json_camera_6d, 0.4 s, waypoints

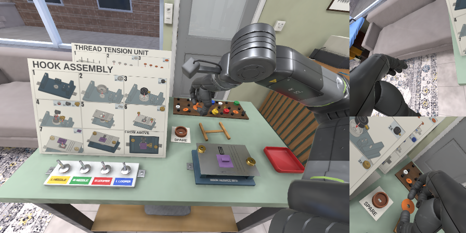R 72 -25 422, -8 75 66, -28 -65 71, 12, tips 18 28 107, 18 65 108, 6 44 67, -10 41 59, -22 40 54. L -496 26 69, -8 76 64, 48 59 -65, 96, tips 15 12 123, 21 -106 124, 4 -106 125, -13 -107 122, -28 -104 102. Base. Head -29 32. Camera 415, 8 -76 -64
{"right": {"position": [0.072, -0.025, 0.422], "rotation": [-0.957, 0.125, -0.261, -0.277, -0.649, 0.708], "gripper": 0.012, "thumb": [0.018, 0.028, 0.107], "index": [0.018, 0.065, 0.108], "middle": [0.006, 0.044, 0.067], "ring": [-0.010, 0.041, 0.059], "little": [-0.022, 0.040, 0.054]}, "left": {"position": [-0.496, 0.026, 0.069], "rotation": [0.874, -0.257, 0.411, 0.479, 0.593, -0.647], "gripper": 0.096, "thumb": [0.015, 0.012, 0.123], "index": [0.021, -0.106, 0.124], "middle": [0.004, -0.106, 0.125], "ring": [-0.013, -0.107, 0.122], "little": [-0.028, -0.104, 0.102]}, "base": [0.000, 0.000, 0.000], "head": [-0.505, 0.560]}

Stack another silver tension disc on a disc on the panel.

{"right": {"position": [-0.042, 0.040, 0.342], "rotation": [-0.957, 0.125, -0.263, -0.281, -0.641, 0.715], "gripper": 0.008, "thumb": [0.017, 0.029, 0.105], "index": [0.018, 0.062, 0.106], "middle": [0.006, 0.044, 0.068], "ring": [-0.010, 0.041, 0.059], "little": [-0.021, 0.040, 0.054]}, "left": {"position": [-0.497, 0.026, 0.069], "rotation": [0.875, -0.258, 0.410, 0.479, 0.594, -0.647], "gripper": 0.096, "thumb": [0.015, 0.012, 0.123], "index": [0.021, -0.106, 0.124], "middle": [0.004, -0.106, 0.125], "ring": [-0.013, -0.107, 0.122], "little": [-0.028, -0.104, 0.102]}, "base": [0.000, 0.000, 0.000], "head": [-0.504, 0.560]}
